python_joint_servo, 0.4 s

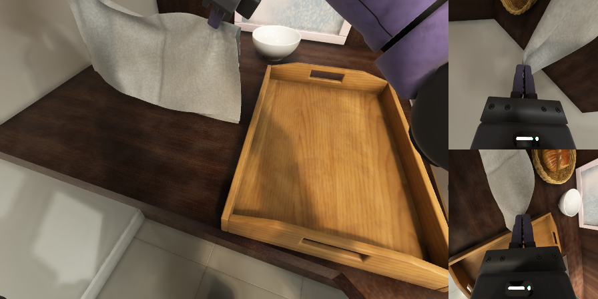R joints 110 -12 -65 50 -109 74 -26, 480 166 230, 50 47 -73, 86 -15 49, 2. L joints 108 58 -62 53 -116 75 -85, 509 448 237, 70 22 -68, -66 -15 -73, 2. Torso joints 290. Camera 132 30 349, 62 22 -75, 34 -94 0
right.servo_j([1.914, -0.209, -1.136, 0.873, -1.910, 1.288, -0.462])
right.gripper.move(0.002)
left.servo_j([1.883, 1.010, -1.090, 0.930, -2.017, 1.312, -1.491])
left.gripper.move(0.002)
torso.move(0.290)

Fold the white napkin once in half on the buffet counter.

right.servo_j([1.891, -0.199, -1.160, 0.782, -1.958, 1.014, -0.893])
right.gripper.move(0.001)
left.servo_j([1.892, 1.079, -1.023, 0.842, -1.884, 1.288, -1.741])
left.gripper.move(0.000)
